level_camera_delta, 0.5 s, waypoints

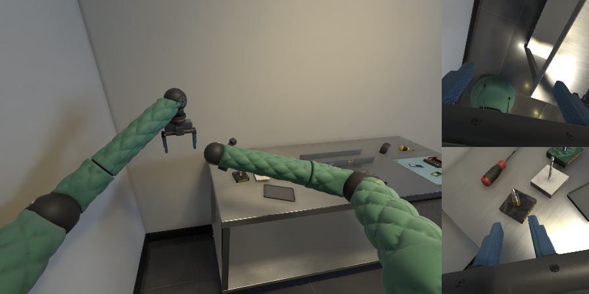R 56 502 746, 37 67 64, 86 0 -50, 36. L -174 389 711, 0 100 0, 95 0 31, 110. Camera 654, 0 48 88, 100 0 0

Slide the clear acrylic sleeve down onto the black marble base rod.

done
